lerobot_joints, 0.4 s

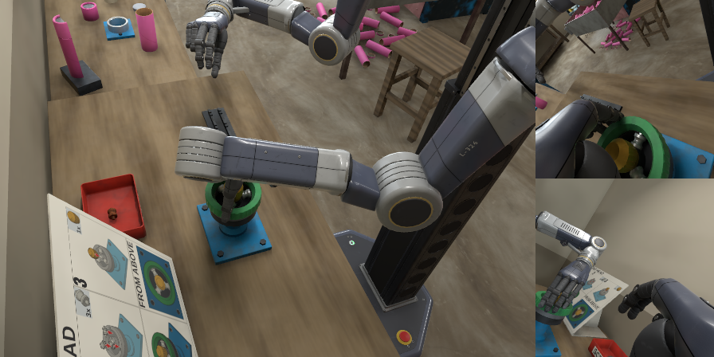R joints 54 16 -1 71 84 -113 -88, 396 -293 207, 30 69 -65, 42 52 74, 54, tips 15 12 125, 24 81 125, 6 82 125, -10 40 66, -22 39 59. L joints -9 33 -14 63 44 -102 -99, 424 -3 123, 1 0 -100, 58 81 1, 96, tips 16 12 123, 22 -107 124, 4 -106 125, -12 -102 122, -28 -100 105. Torso joints 728. Base. Camera 578 496 761, -26 -61 -75, -94 33 6
{"right_j1.pos": 54.0, "right_j2.pos": 16.0, "right_j3.pos": -1.0, "right_j4.pos": 70.6, "right_j5.pos": 84.2, "right_j6.pos": -112.9, "right_j7.pos": -87.7, "right_grip.pos": 57, "right_thumb_x.pos": 14.8, "right_thumb_y.pos": 12.1, "right_thumb_z.pos": 124.5, "right_index_x.pos": 23.8, "right_index_y.pos": 81.3, "right_index_z.pos": 125.5, "right_middle_x.pos": 6.3, "right_middle_y.pos": 81.8, "right_middle_z.pos": 124.9, "right_ring_x.pos": -9.9, "right_ring_y.pos": 39.9, "right_ring_z.pos": 65.9, "right_little_x.pos": -21.8, "right_little_y.pos": 38.6, "right_little_z.pos": 59.2, "left_j1.pos": -9.0, "left_j2.pos": 32.5, "left_j3.pos": -14.0, "left_j4.pos": 63.4, "left_j5.pos": 44.0, "left_j6.pos": -102.1, "left_j7.pos": -98.5, "left_grip.pos": 100, "left_thumb_x.pos": 15.9, "left_thumb_y.pos": 12.2, "left_thumb_z.pos": 122.7, "left_index_x.pos": 21.8, "left_index_y.pos": -107.3, "left_index_z.pos": 123.6, "left_middle_x.pos": 4.4, "left_middle_y.pos": -105.8, "left_middle_z.pos": 125.0, "left_ring_x.pos": -12.2, "left_ring_y.pos": -102.1, "left_ring_z.pos": 121.9, "left_little_x.pos": -27.9, "left_little_y.pos": -100.1, "left_little_z.pos": 104.6, "t1.pos": 727.8, "forward.pos": 0.0, "left.pos": 0.0, "turn_left.pos": 0.0}

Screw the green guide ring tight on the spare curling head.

{"right_j1.pos": 54.0, "right_j2.pos": 16.1, "right_j3.pos": -1.0, "right_j4.pos": 70.5, "right_j5.pos": 84.2, "right_j6.pos": -112.9, "right_j7.pos": -87.6, "right_grip.pos": 57, "right_thumb_x.pos": 14.4, "right_thumb_y.pos": 11.4, "right_thumb_z.pos": 124.9, "right_index_x.pos": 23.8, "right_index_y.pos": 81.5, "right_index_z.pos": 125.5, "right_middle_x.pos": 6.3, "right_middle_y.pos": 81.8, "right_middle_z.pos": 124.9, "right_ring_x.pos": -9.9, "right_ring_y.pos": 40.0, "right_ring_z.pos": 66.1, "right_little_x.pos": -21.6, "right_little_y.pos": 38.6, "right_little_z.pos": 59.2, "left_j1.pos": -15.7, "left_j2.pos": 49.2, "left_j3.pos": -27.5, "left_j4.pos": 38.4, "left_j5.pos": 43.9, "left_j6.pos": -113.4, "left_j7.pos": -139.1, "left_grip.pos": 92, "left_thumb_x.pos": 11.1, "left_thumb_y.pos": -14.7, "left_thumb_z.pos": 125.7, "left_index_x.pos": 20.6, "left_index_y.pos": -87.6, "left_index_z.pos": 128.3, "left_middle_x.pos": 4.6, "left_middle_y.pos": -95.9, "left_middle_z.pos": 125.9, "left_ring_x.pos": -12.0, "left_ring_y.pos": -98.1, "left_ring_z.pos": 122.7, "left_little_x.pos": -27.8, "left_little_y.pos": -100.7, "left_little_z.pos": 104.6, "t1.pos": 727.4, "forward.pos": 0.1, "left.pos": 0.0, "turn_left.pos": 0.0}
